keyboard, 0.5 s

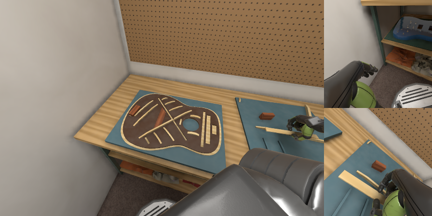R 574 467 295, 0 100 -1, 24 0 97, 7, tips 18 31 107, 18 61 108, 6 44 64, -10 42 58, -22 41 52. L -255 660 -75, 37 92 11, 59 -14 -80, 96, tips 15 12 123, 21 -106 124, 4 -106 125, -13 -107 122, -28 -104 102. Base. Head -29 46. Camera 1433, 0 72 70, 100 0 0

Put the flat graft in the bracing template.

R> a34 r2 w9 q9 x7
